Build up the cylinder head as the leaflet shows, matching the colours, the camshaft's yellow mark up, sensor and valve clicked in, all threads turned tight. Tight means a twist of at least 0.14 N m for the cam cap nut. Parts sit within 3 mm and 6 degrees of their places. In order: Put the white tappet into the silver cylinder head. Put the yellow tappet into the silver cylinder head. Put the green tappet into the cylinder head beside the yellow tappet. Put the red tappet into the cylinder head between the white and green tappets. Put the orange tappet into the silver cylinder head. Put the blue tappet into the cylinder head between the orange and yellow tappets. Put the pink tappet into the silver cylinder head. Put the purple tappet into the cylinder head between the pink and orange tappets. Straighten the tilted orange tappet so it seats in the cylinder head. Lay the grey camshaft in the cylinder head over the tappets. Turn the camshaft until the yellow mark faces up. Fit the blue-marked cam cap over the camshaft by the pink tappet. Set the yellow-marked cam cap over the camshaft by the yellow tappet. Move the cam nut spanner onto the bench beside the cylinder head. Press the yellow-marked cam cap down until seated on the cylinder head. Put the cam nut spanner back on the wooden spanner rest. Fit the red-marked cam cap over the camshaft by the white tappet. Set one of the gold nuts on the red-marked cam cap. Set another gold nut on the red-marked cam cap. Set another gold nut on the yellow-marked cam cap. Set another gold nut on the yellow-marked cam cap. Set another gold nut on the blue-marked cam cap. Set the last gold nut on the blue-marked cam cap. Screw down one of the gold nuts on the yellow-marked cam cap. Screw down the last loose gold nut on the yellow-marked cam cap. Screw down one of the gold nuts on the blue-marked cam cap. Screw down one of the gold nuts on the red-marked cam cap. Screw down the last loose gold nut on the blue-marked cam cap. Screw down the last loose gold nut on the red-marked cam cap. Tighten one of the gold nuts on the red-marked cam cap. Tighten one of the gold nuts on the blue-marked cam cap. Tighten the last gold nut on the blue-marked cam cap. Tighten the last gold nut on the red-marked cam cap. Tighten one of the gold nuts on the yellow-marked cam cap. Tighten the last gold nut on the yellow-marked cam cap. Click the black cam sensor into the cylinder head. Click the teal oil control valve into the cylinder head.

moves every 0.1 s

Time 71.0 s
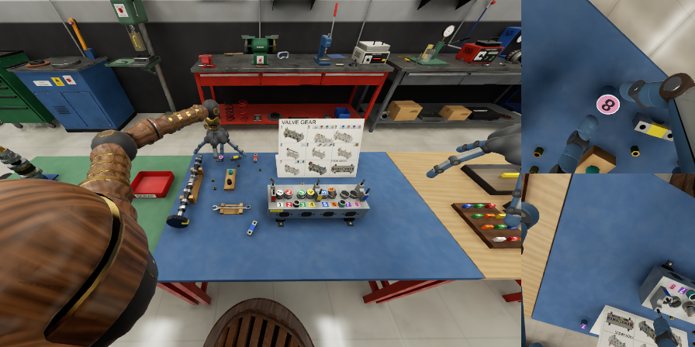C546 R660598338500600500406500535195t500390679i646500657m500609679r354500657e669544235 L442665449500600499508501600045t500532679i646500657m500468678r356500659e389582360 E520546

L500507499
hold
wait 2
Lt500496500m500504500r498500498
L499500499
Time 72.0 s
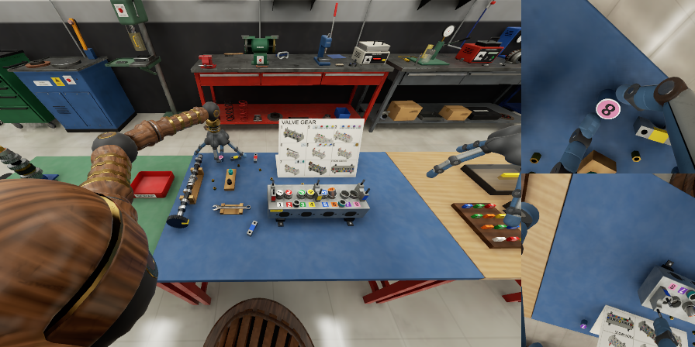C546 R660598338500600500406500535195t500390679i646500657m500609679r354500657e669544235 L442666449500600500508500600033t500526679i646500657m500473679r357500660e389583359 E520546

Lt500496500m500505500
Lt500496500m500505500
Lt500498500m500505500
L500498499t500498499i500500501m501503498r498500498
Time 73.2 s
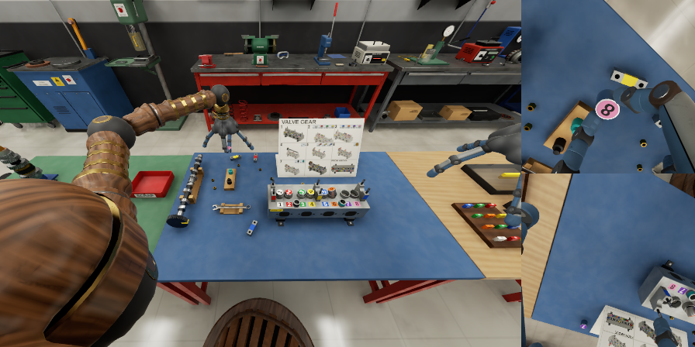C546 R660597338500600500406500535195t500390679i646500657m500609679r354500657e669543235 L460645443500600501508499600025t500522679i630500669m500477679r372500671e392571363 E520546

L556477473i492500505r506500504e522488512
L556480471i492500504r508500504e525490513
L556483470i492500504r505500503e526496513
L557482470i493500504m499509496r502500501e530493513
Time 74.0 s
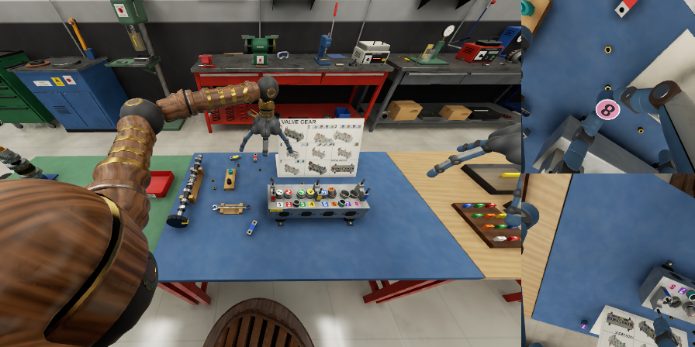C546 R660597338500600500406500535195t500390679i646500657m500609679r354500657e669543235 L510630417500600501505499600025t500522679i616500677m499477679r380500675e415563373 E520546

L556489467499493500500e542495510
L556490467499491500500e545496509
L555490467500489499500m501509495r502500501e548496508
L555491467500489499500e547495505
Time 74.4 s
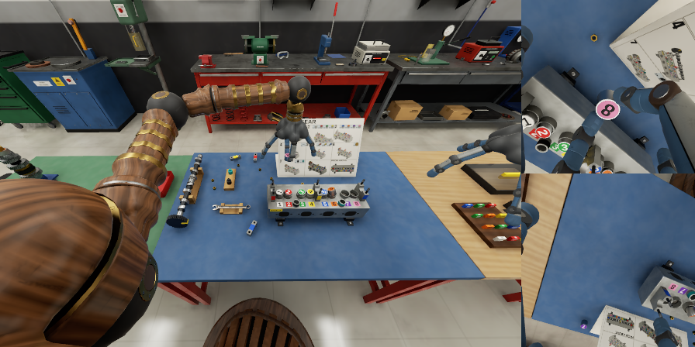C546 R660598338500600500406500535195t500390679i646500657m500609679r354500657e669543235 L534626403499600500492499600025t500522679i616500677m499477679r383500677e433560376 E520546

L555493466500489499500e550497503
L555494466500489500500e554500501
L555494466500491500500e554498498
L555496466500492499500e554498495
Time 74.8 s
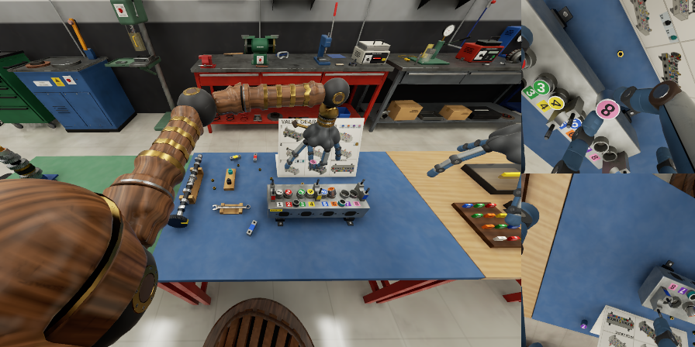C546 R660597338500600500406500535195t500390679i646500657m500609679r354500657e668543235 L559623388499600500476499597025t500522679i616500677m500478678r385500677e456558377 E520546

L555498466500495499500e555500492
L555499466500498499500e558501489
L553503467500499499500e555505487
L550507469e551508485
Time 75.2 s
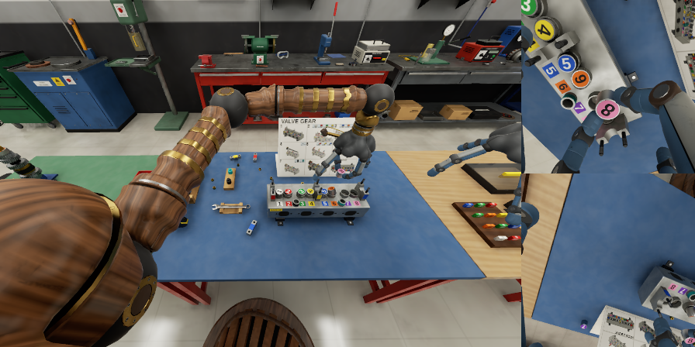C546 R660597338500600500406500535195t500390679i646500657m500609679r354500657e668543235 L583623374499600500471500596025t500522679i616500677m500478678r385500677e479558372 E520546

L541512475e544508485
L530516482
L515516490
L504514496
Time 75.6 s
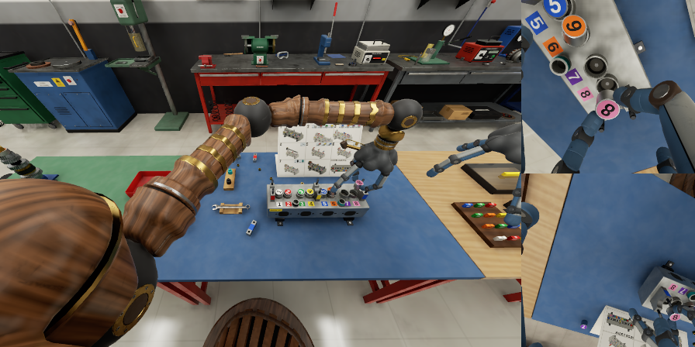C546 R659597338500600500406500535195t500390679i646500657m500609679r354500657e668543235 L597630366499600500471500596025t500522679i616500677m500478678r385500677e493561367 E520546

L499508499
hold
hold
hold
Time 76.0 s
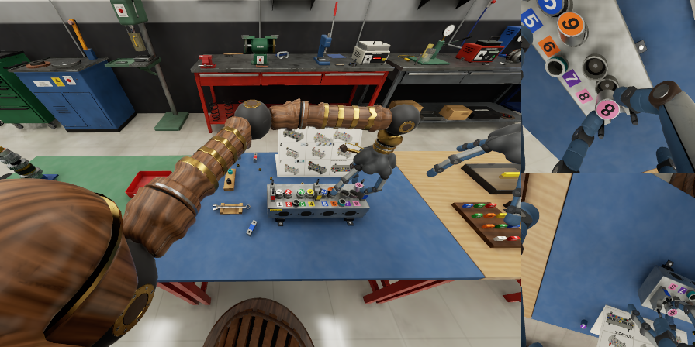C546 R660597338500600500406500535195t500390679i646500657m500609679r354500657e668543235 L598632365500600500471500596025t500522679i616500677m500478678r385500677e493563367 E520546

hold
hold
L497499500
hold
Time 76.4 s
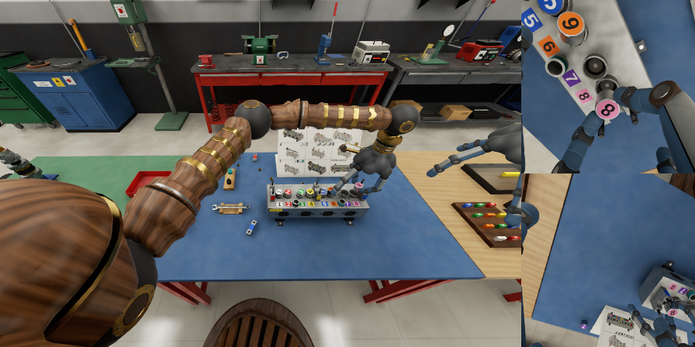C546 R660597338500600500406500535195t500390679i646500657m500609679r354500657e668543235 L598632365500600500471500596025t500522679i616500677m500478678r385500677e493563367 E520546

hold
hold
L498503499
L498507499m500508497
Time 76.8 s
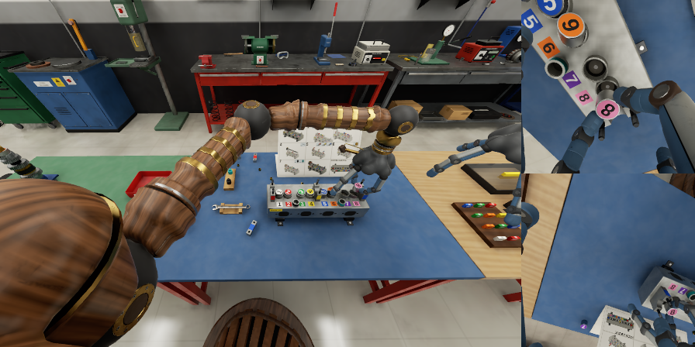C546 R660597338500600500406500535195t500390679i646500657m500609679r354500657e668543235 L597633365500600500471500596025t500522679i616500677m500478678r385500677e493563367 E520546

L499510499
L499510499
L499510499
L498509499e503505499
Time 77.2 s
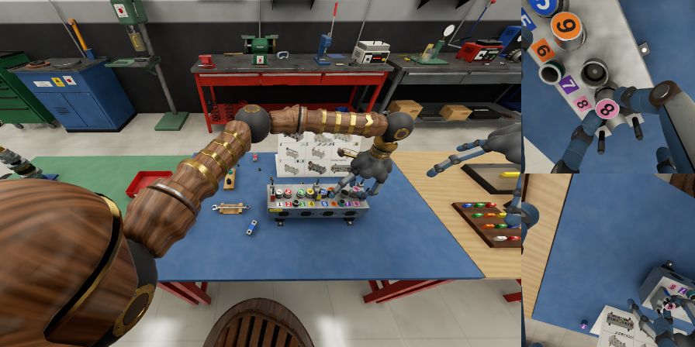C546 R660597338500600500406500535195t500390679i646500657m500609679r354500657e668543235 L598638365500600500471500596025t500522679i616500677m501477679r385500677e493566367 E520546

L499509499e503502499
L499508499e504503499
L499505499t500494497m498509496e505504498
Le503503499
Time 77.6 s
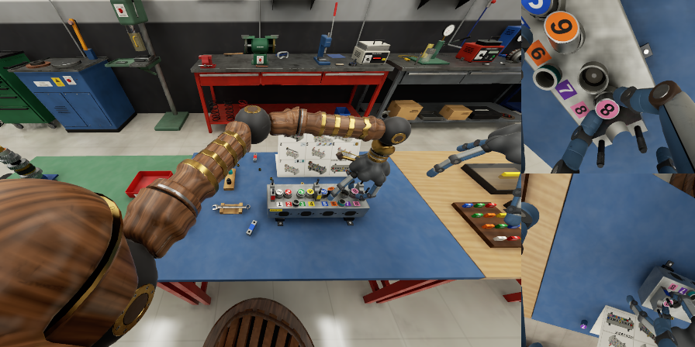C546 R660597338500600500406500535195t500390679i646500657m500609679r354500657e668543235 L598641365500600500471500596025t500522679i616500677m501477679r385500677e493567367 E520546

hold
hold
L499498499t500495498m498506497
L499498499t500498499m499502499
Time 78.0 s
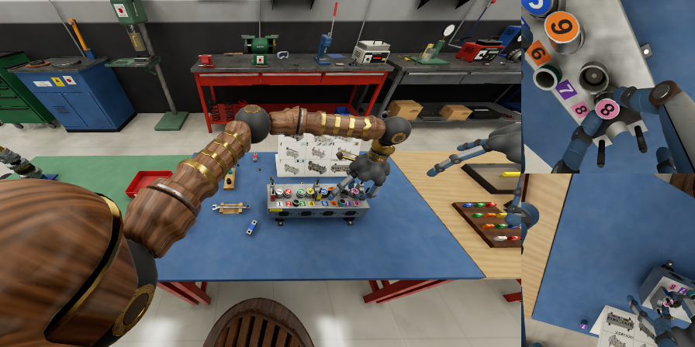C546 R660597338500600500406500535195t500390679i646500657m500609679r354500657e668543235 L598641365500600500471500596025t500522679i616500677m500477679r385500677e493566367 E520546

L499497499t500501500m500499500
L499494499t500501500m500499500
L499488499t500502500m500498500
L499481499t500502500m499498500
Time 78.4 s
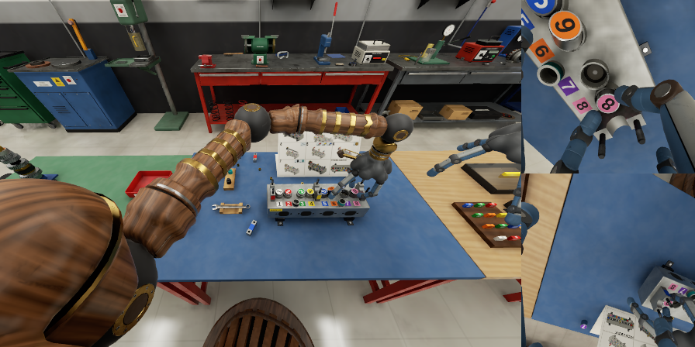C546 R660597338500600500406500535195t500390679i646500657m500609679r354500657e668543235 L598638365500600500471500596029t500524679i616500677m501475679r385500677e493565367 E520546

L499472500t500505500i506500497m499494500r494500497
L498465500t500506500i517500491m499492500r483500491
L498463500i517500490m499495500r483500490e505481497
L498465499i516500489r484500490e503481497
